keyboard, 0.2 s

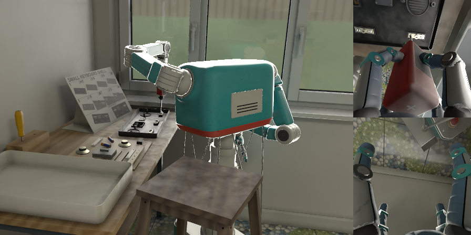R 345 738 1742, -1 100 -3, -70 2 71, 126, tips 0 -73 123, 72 0 123, 0 72 123, -72 0 123. L -74 376 1873, 0 100 2, -71 -2 71, 34, tips 0 23 122, 25 0 122, 0 -25 122, -23 0 122. Base. Camera 1291, 1 29 96, 100 -3 0

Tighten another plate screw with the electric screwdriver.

L> x15
